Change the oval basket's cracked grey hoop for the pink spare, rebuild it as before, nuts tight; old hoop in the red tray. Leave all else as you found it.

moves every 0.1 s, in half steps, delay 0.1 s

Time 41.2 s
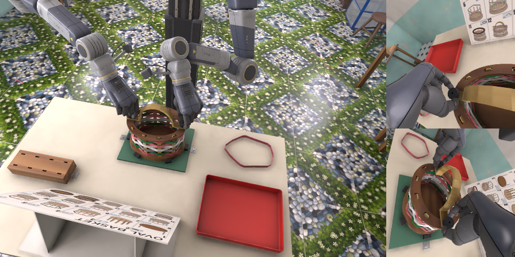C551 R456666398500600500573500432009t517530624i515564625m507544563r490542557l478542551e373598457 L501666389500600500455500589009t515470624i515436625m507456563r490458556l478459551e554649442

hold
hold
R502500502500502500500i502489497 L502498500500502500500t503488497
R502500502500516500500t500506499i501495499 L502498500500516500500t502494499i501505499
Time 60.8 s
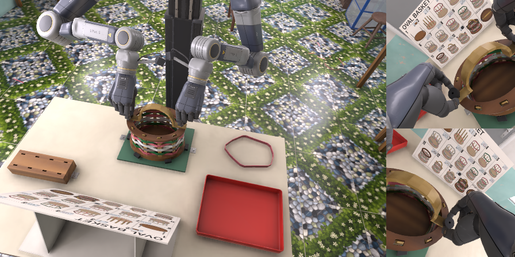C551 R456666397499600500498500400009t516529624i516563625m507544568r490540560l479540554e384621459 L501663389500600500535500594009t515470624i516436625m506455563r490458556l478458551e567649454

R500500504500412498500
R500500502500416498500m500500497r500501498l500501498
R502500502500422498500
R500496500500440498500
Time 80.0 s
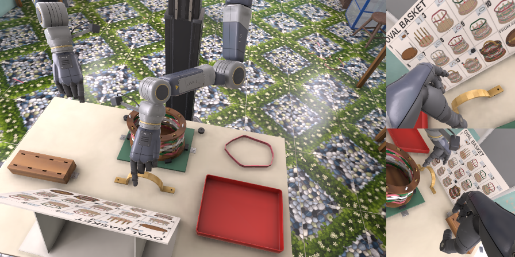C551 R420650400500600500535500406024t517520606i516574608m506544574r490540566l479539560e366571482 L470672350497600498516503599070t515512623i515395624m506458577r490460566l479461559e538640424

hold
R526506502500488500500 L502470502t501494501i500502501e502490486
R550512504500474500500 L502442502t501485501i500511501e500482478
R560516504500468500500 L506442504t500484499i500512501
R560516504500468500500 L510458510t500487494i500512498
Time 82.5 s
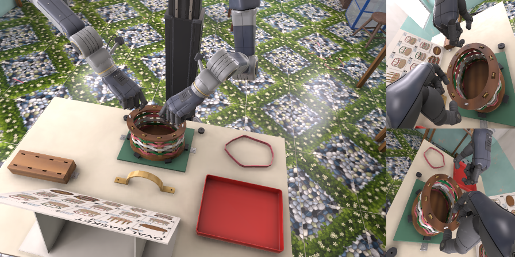C551 R457661401500600500588500452024t517520606i516574608m506544574r490540566l479539560e373581452 L498660389499600499597501526023t516480607i517426608m506456574r490460566l478461559e558651449

L518500524502520498500
hold
L502500502
L502500502500500500500
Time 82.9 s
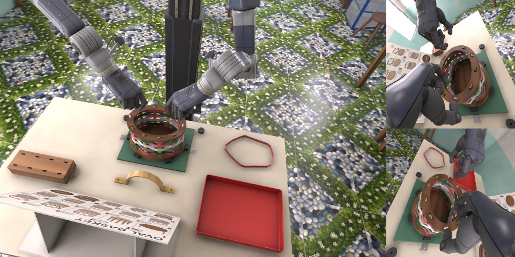C551 R457661401500600500588500452024t517520606i516574608m506544574r490540566l479539560e373582452 L501661393500600500599500514023t516480607i517426608m506456574r490460566l478461559e558651449

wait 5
L500500502
hold
L500500502
hold
hold
R502528502500498500500 L502528502
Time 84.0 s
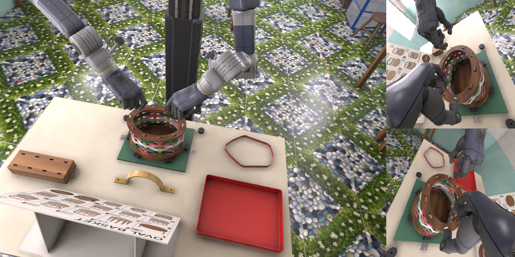C551 R457661401500600500588500452024t517520606i516574608m506544574r490540566l479539560e373581452 L501661393500600500599500514023t516480607i517426608m506456574r490460566l478461559e558651450

R502554502 L502554504
R500554502e508536492 L500554504
R500540502e506524494 L500542504
R502532502e506520494 L500532502
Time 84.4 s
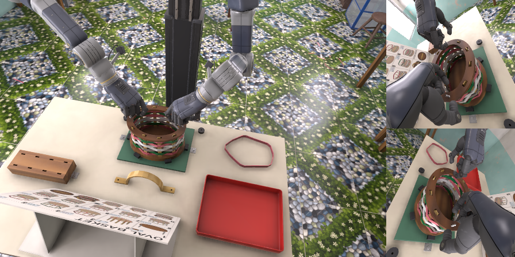C551 R457671401500600500588500453024t517520606i516574608m506544574r490540566l479539560e374588450 L501672393500600500599500514023t516480607i517426608m506456574r490460566l478461559e555653457

R502526502e504514496 L500526502
R502516502 L502516502
hold
hold
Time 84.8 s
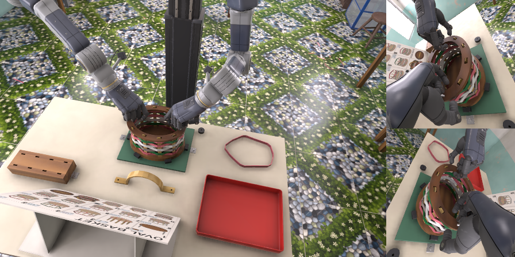C551 R458675401500600500588500453024t517520606i516574608m506544573r490540566l479539560e375590450 L501675394500600500599501513023t516480607i517426608m506456573r490460566l478461559e554653459

R498502500500500500500t500503500i501496500 Lt500496500i500504500
Rt501511500i502488500 Lt501488500i501512500
Rt501512500 Li501512500
Ri501489500 Lt501491500i501510500
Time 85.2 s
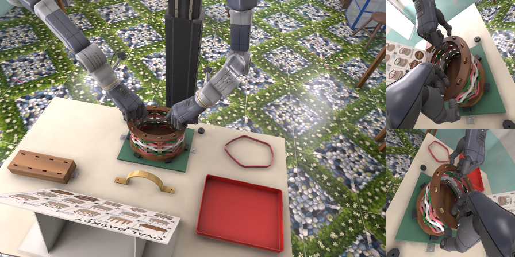C551 R458675401500600499589500453011t517528607i518565608m506544573r490540566l479539560e375590450 L501675394500600499599500513010t517471607i518436608m506456572r490460566l478461559e554653459

Rt500502500i500495500 Lt500499500
Rt500494499i500499499 Lt500505498i500502498m500500501r500500499
Rt500497498i501497497m500500499r500501498l500501498 Lt500502498i501504497m500500499r500500497l501500498
Rt500502497i501494496m500500497r500500497l501500497 Lt500497497i501506496m500500497
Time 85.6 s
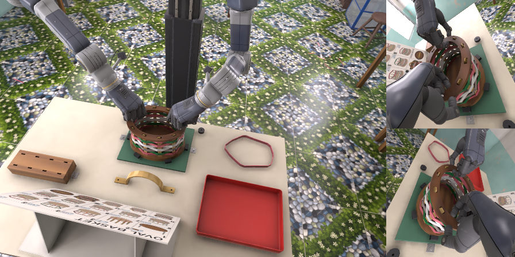C551 R458675401500600500589499453012t517526606i518562607m506544573r490540566l478539559e375590450 L500675394500600499599500513011t517473606i518438607m506456572r490459565l478461559e554653459

R498500500m500500497r500500497l501501497 L504500498t500496498i501506497m500500497r500500497l501499497
R496490500t500506498i501492497m500500497r500500497l501501497 L506490498t501494498i502508497m500500497r500500497
R496480500i501491497m500500497r500500497 L506482500i502509497m500500497r500500497l501500498
R498484502m500500497r500500497l500500498 L504484500m500500497r500500497l500500498
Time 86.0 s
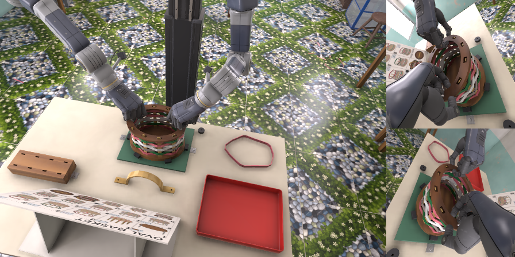C551 R458673401500600500589500453009t517530606i518562608m506544569r490540562l479540555e375590450 L501673393500600500599500513008t518470606i519438608m506456568r490460561l479460556e554653458

Rm500500497r500500497l500500498 Lm500500497r500500497l500500498
Rt500503498m500500497l500500498 Lm500500497l500500498
Rt500502498m500500497r500501497l500501498 Li501510495m500500497r500499497l500499498
R500498502498500500500t500504497i502488494m500500497l500501498 L502498502498500500500t500496497i501512494m500499498l500499498
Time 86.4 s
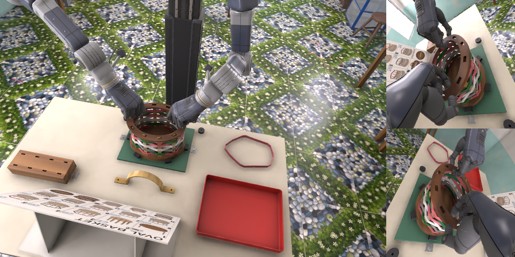C551 R457672401500600500588500453008t517530606i518562608m506544566r490540559l479540553e374589450 L501673393500600500599500513008t518470606i519438608m506456564r490460559l479460554e554653457

R500494502488500502500t500506497i502487493 L502494502488500502500t500494497i502513493l500499498
R500492502480502504500i503487493m500501498r500501499l500501499 L504492502480500504500i502514493r499499499
R500492504484502502500r500501499e494496510 L504494504484500502500l500499499
Rt500506496e496494504 L502496502t500495497i501512494r499499499
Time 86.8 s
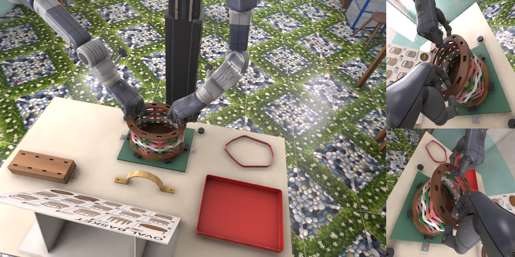C551 R457671401499600491588497453008t518530606i518562608m506545563r490541557l478542551e374589452 L501672393498600491599503513008t518470606i519438609m506455563r490458557l478459551e552654462

Lt500494496i502513493r500499499
Rr499501499
R502496502 L502498502
R502486502496500502500 L502488504496500502500
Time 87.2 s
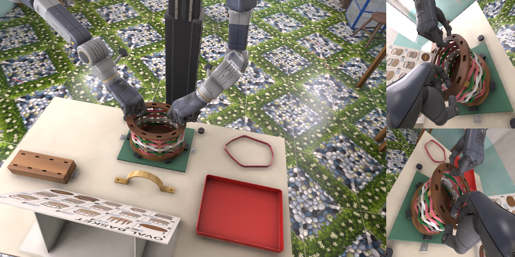C551 R457671401499599490588496453008t518530606i520562609m506545563r490542556l478542551e373588452 L501671393498599489599503513008t518470606i520438609m506455563r490458556l478458551e551654463

R500476504492500502500t499504497i500488494 L502476504494500502500t499496497i500512493
R498472504t499500499i500492496r500501499l500500499 L500472504t499499498i499509495m500500499
R494476504t499499499 L496476504498500500500t499501499i499507496
R486484504t500500499i502491495r500501500 L488484504t500499498i501509495
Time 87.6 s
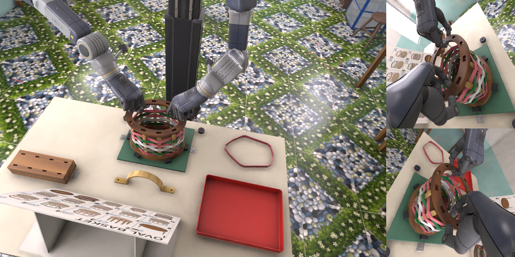C551 R457666401498599486588495453009t517530606i518562609m506545563r490543555l478542551e372586454 L500666394498599486599504513009t517470606i518438608m506455562r490457556l478458551e552654462

R474490508t500502499i501490495 L478488506t500497498i502510495r500499500
R450494516t500504498i501490494 L456494512t500496498i502511495
R426498522t500505498i502489494 L432498520t500495498i502512494
R408500526t500506497i502487493 L414500526t500494497i502513493m500500501
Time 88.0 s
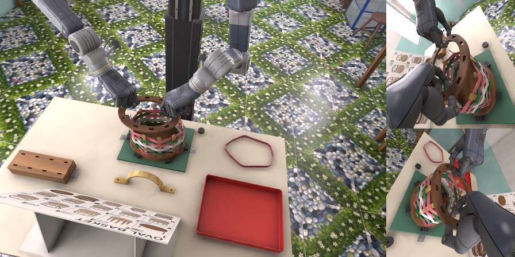C551 R447664404498599486588495453009t517530606i518562608m506545563r490543556l478542550e369578461 L490665396498599486599504513008t517470606i518438609m506455562r490457556l478458551e552653459

R400500526i503487493 L404500528i503514492e508492452
R396500528 L400500528i503513493
R398500530 L402500528
R398500528e502534602 L402498530
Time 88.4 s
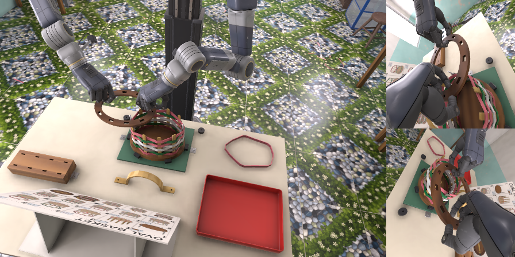C551 R425665409498599486588495453008t518530606i520562609m506545563r490543556l478542550e365584486 L469665402498599486599503513008t518470606i519438609m506455563r490457556l478458551e552651447

R398500528e508522584 L402500528
R400498528e510514570 L402500528
R400500528e512514556 L402502528
R402514526e512522542 L404514528
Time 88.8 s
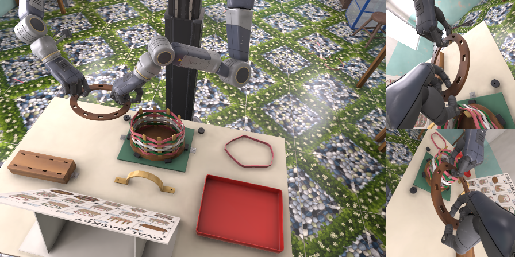C551 R404665415498599486588495453008t518530607i520562609m506545563r490543556l478542550e367588502 L447665407499599486599503513008t518470607i520438609m506455563r490457556l478458551e543646432

R412534524e512534528 L414534526
R438562518t499504497i500488493e510546508 L440562518
R464584510t500505497e508552490 L466586512
R486598504t500504497e510558482 L488600506
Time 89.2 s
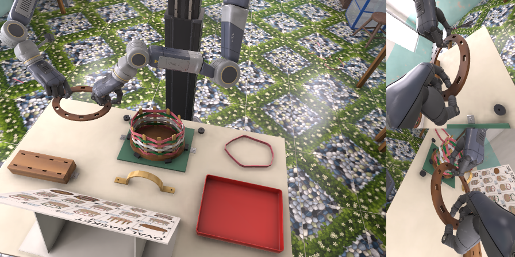C551 R389678419499599486588495453008t517530607i518562609m506545563r490543556l478542550e370597505 L433677411498599486599503513008t518470607i520438609m506455563r490457556l478458551e535644431

R498598502t501505497e514562478 L500604504
R502590502i503486492e516558480 L504594502
R502576502e516550482 L504580504
R500544502e510528488 L504548504
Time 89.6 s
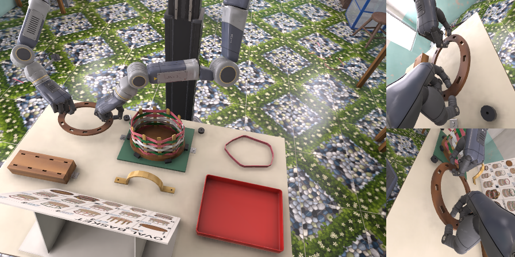C551 R389697419498599486588495453009t518530607i518562609m506545563r490543556l478542550e373609501 L432697411498599486599504513008t518470607i520438609m506455563r490457556l478458551e536647435

hold
hold
hold
R502510500494500504500 L504516500496502502500
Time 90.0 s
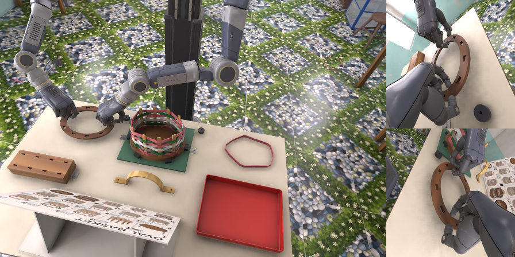C551 R389699419498599486588495453009t518530607i519562609m506545563r490543556l478542550e373610501 L433699412498599486599504513008t518470607i520438609m506455563r490457556l478458551e536647436

R502522500492502504500 L504532500492502504500
R502522502494502502500t499504497i502488493 L504530502494500504500
R500514502t499503498i501491495 L504520502t500496497i500510494
Rt500501499i500497498 Lt500499499i500504498
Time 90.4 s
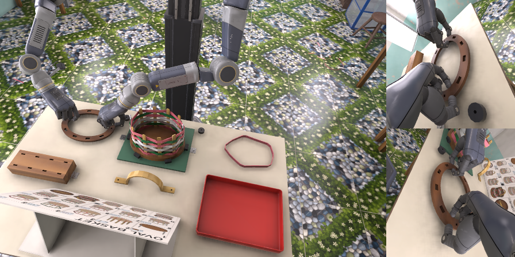C551 R389704419496598482588495453008t518530607i519562609m506545563r490543556l478542550e376615502 L433705411496598482599507513008t518470607i519438609m506455563r490457556l478458551e537648438

R500500500t500499500i499501500 Lt500501500i500499500
Rt500497500i500502500 Lt500503500i501498500
Rt500496501i500503500 L502500502t500504501i501497500
Rt500495500i500504500 L502500502t499505500i500496500
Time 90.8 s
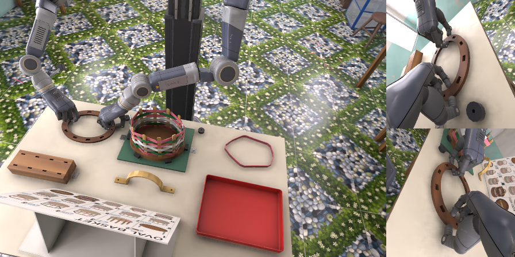C551 R389704419496598482588495453012t518528607i518565609m506545563r490543556l478542550e376615502 L433705411496598482599507513012t518472607i519436609m506455563r490457556l478458551e537648438

Ri499506499m500499505r500498503l501498503 Lt500505501i499493499m500501505r500502503l501502502
Rt499498499i499504499m500498507r500499503l501497504 Lt499505500i498496499m500500506r500501503l500501503
Rm500498507r500498506l500499505 Lm500500506r500502507l501502506
Rm500500506r500499503l500499503 Lt500503500m500500506r500500504l500501503
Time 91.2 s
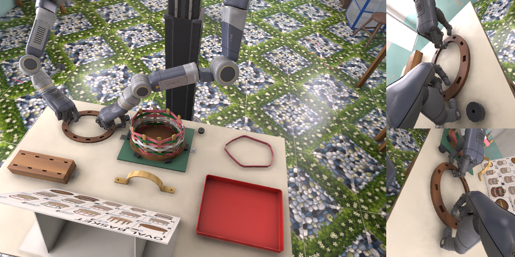C551 R389704419496598482588495453017t517524606i517570608m506544568r490542559l478540553e376615502 L433705411496598483599507513018t517476606i518430608m506456568r490458559l478459553e537648438

R504494502t499496500i499504500m500500505r500500502 L502496502t500507500i499496500m500501505r500501503l501502503
R504476502r500500502l501500502 L502478502t499507500m500501504r500500502l500501503
R502456502l501500502e486470508 L502456500t499503500
R500442502r500500502e482460508 L502442500t500499500r500500502
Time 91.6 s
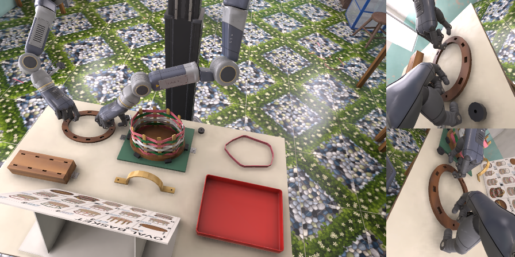C551 R389700419496598482588495453023t516521606i516573608m506543574r490541563l478539557e375611503 L433701411496598482599507513026t516483607i517426608m506457574r490459564l478461558e537648437

R502442502r500500502l500500502 L502442502t500497500r500500502
R502462502r500500502 L502462502
Lr500501501
Rr500499501l501500501
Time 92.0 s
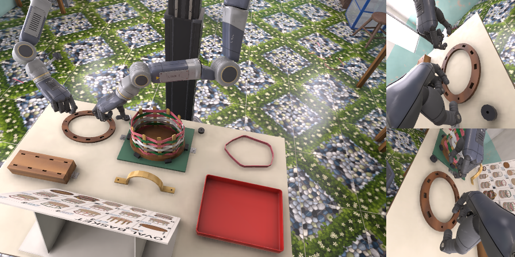C551 R389692419496598482588495453023t516520606i516574608m506543574r490541565l478539559e373606505 L433693411496598482599507513024t516480607i517426608m506457574r490459566l478461559e537647436

R502500500
hold
Rt501498504i500504505m500500504r500500501 L502498502
Rt502490513i500513514m499502521r500498512l500499504
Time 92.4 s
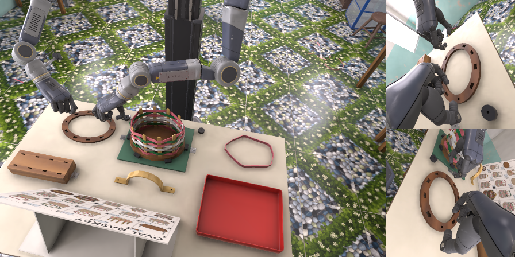C551 R389692419496598482588495453024t516520607i516575609m506543575r490540566l479539559e373606505 L433693411496598482599507513023t516480607i517426608m506457574r490460566l478461559e537647436

Rt500479517i502525516m498522542r499508538l501500525
Rt499472512i504526510m498555545r497541554l497523546
Rt499477504i505517502m499554529r498565542l492558540
Rt498488500i503507499m500541509r499551519l492560519
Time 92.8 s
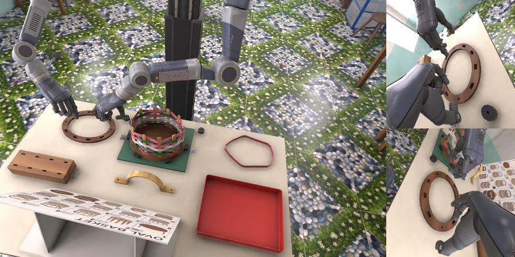C551 R389692419496598482588495453089t516492624i520605624m504588625r488574622l476560606e373607505 L433693411496598482599507513023t516480607i517426608m506457574r490460566l478461559e537647436

Rt499495499m500519500r500531500l495543497
Rr500512498l500515494
Rl501507496
Rl501503498
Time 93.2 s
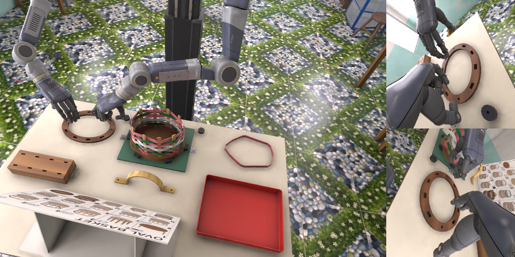C551 R389692419496598482588495453096t515488623i521603625m504606625r487606622l472602603e373606505 L433693411496598482599507513023t516480607i517426608m506457574r490460566l478461559e537647436

Lt501502503i499497504m500500503r500500501
Lt502509512i500488513m499496520r500503510l500500502
Rl500500501 Lt501520517i502476517m498475543r498490538l501500523
Lt500528513i503474511m498451545r497458554l498479546
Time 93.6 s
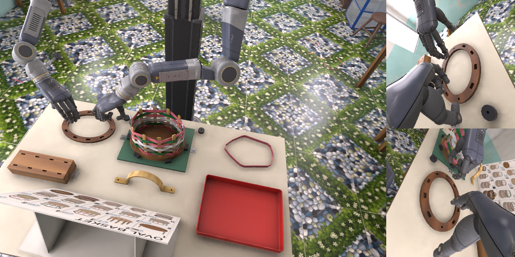C551 R389692419496598482588495453096t515488623i521604625m504607625r487606622l472605602e373606505 L433693411496598482599507513041t518489618i516412622m505453596r490463580l479463565e537647436

Rl500500501 Lt500523505i505485504m499443530r497440544l492445543
Rl500501500 Lt498512500i503493499m500466510r499445518l492440522
Lt498505498m500480500r500472501l495455498
Lt498502499m500492499r500486498l500481493
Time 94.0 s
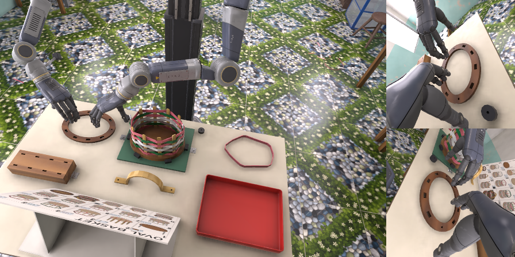C551 R389692419496598482588495453096t515488623i521604625m504607625r487606622l472605602e373606505 L433693411496598483599507512096t517511623i521396625m504401626r487403623l472408608e537647436

Ll501492496
hold
Re506510504 Ll500498499
Re518532512
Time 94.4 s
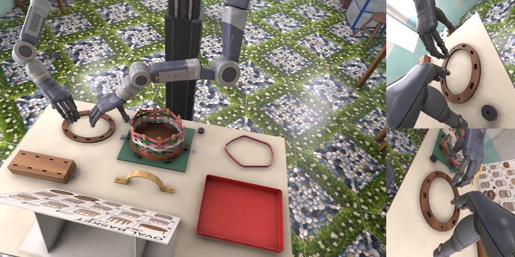C551 R389692419496598482588495453096t515488623i521604625m504607625r487606622l472603603e373607505 L433693411496598482599507513096t515512623i521394624m504394625r487394622l472396602e537647436

Re530552518
Re536558516
Re540558512
Re544560508
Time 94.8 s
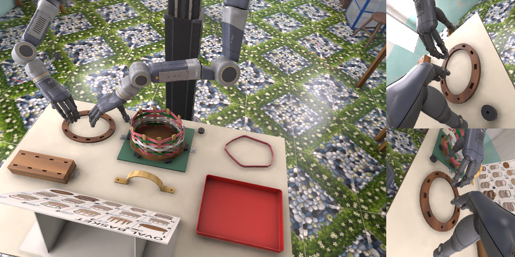C551 R389692419496598482588495453096t515488623i521604625m504607625r487606622l472603603e378616508 L433693411496598482599507513096t515512623i521394624m504394625r487394622l472396602e537647436

Re546560502
Re546556496
Re548554492
R502498500500500502500e550552486
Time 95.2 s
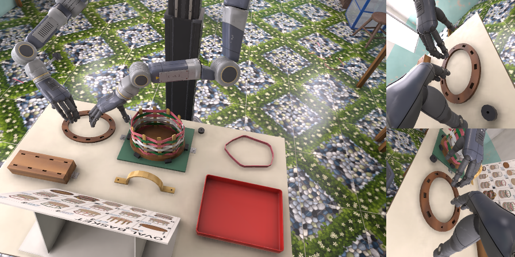C551 R389692419496598482588495453096t515488623i521604625m504607625r487606622l472603603e391632508 L433693411496598483599507513096t515512623i521394624m504394625r487394622l472396602e537647436

Re552550482
Re550546478
Re548542474
Re548536470
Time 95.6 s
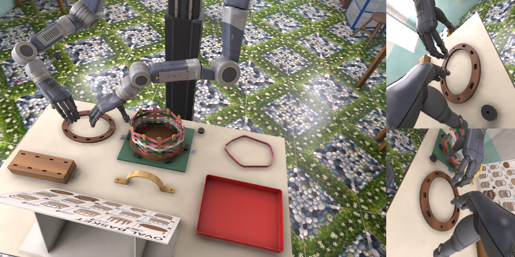C551 R389692419496598482588495453096t515488623i521604625m504607625r487606622l472603603e402642504 L433693411496598482599507513096t515512623i521394624m504394625r487394622l472396602e537648436

Re546532468
Re542528466
R502496502t500507502i500497501m500497500r500498500l500498501e538524468 L502498502t500494502i500502501m500503500r500502500l500502501
R502468502t500516502i500489501m500489500r500490500l500491504e518510478 L502466502t500483502i500510501m500511500r500510500l500508504
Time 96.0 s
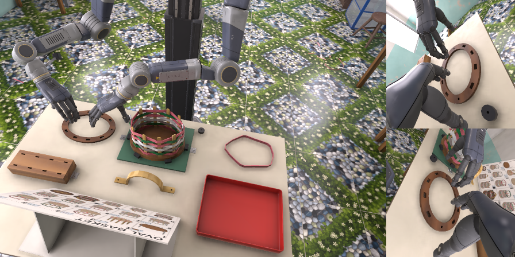C551 R389692419496598482588495453096t515488623i521604625m504607625r487606622l472603603e410647499 L433693411496598482599507513096t515512623i521394624m504394625r487394622l472396602e537647436

R502434502t500517501i500488500m500488500r500489500l500490505 L502428500t500483501i500511501m500512500r500511500l500508504
R502418502i500490499m500488500r500489500l500488504 L502402500t500488500i500512500m500512500r500511500
R506422500t499509499i501491499m500488500r500489500l500487502 L502390502t500491499i500511500m500512500r500511500l500506503
R516420494t499513500i501488500m500488500r500489500l500488501 L510388500t500487500i500511500m500512500r500511500l500512503
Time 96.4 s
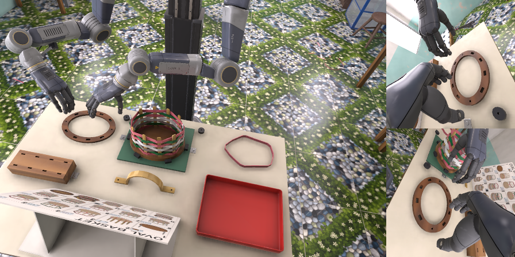C551 R389676419495598482588496453069t515506624i521589625m504591625r488592622l473586609e409647496 L433673411495598482599507513069t515494624i521410625m504409625r487408622l472404607e535645432

R528414488t500515500i500487500m500488500r500489500l500489500 L524392494t500486500i500512500m500512500r500511500l500519503
R544426482500504500500t500512500i500487500m500488500r500488500l500490500 L548414486502494500500t500488500i500511500m500512500r500511500e512486476
R556448476500512500500t500509500i500488500m500488500r500488500l500490500 L572440480502486500500t500491500i500512500m500512500r500512500l500511500e532500494
R552468478500522500500t500509500i500488500m500488500r500488500l500490500 L592466474504480500500t500492500i500512500m500512500r500512500l500510500
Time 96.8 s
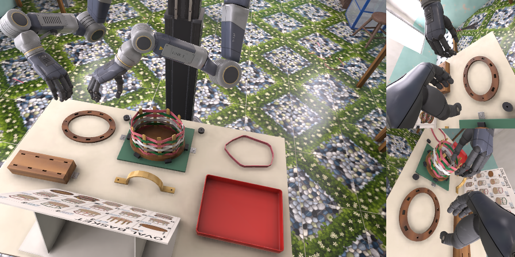C551 R397661415494598482586496449038t515521624i521573625m504575625r488577622l473572610e407646493 L442655408496598483598507517039t515479624i521424626m504425625r487423622l472424610e538642428

R542482482500532500500t500509500i500490500m500488500r500487500l500495500e530514500 L602484472506476500500t500491500i500512500m500512500r500513500l500511500
R536492484500536500500t500502500i500495500m500495500r500494500l500496500 L606494470508476500500t500500499i500502500m500501500r500508499l501506500
R536498484500538500500t500503500i500497500m500495500r500494500 L608498468506476500500t501493498i500505499m500502499r500506499l501504499
R546500480502538500500m500499500 L610498466506478500500t500497500i500503500m500503500
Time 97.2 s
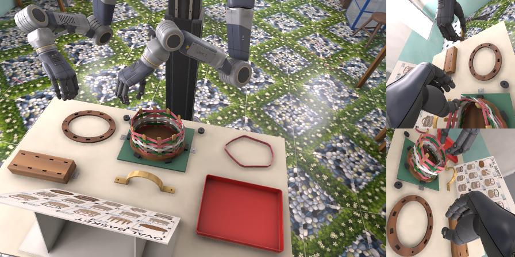C551 R405659411490598485570496429022t515527624i521564625m504565625r488566622l472566610e416650493 L464652401498599487594507535025t515473624i521433625m504432625r487435621l473433609e548648439

R558500474502536500500t500501500m500498500 L612498466506478500500t500494499i500505499m500504499l500501500
R566500468500536500500t501504499i500498499m500498499 L612498466506478500500t501490497i500507498m500504499
R568500468500538500500t501511497i500494499m500496499 L610498468506478498500t500502501i501500500m500499500
R568500468500538500500t500502500i500499500m500499500 L610498468506476498500t500497500i500502500m500501500
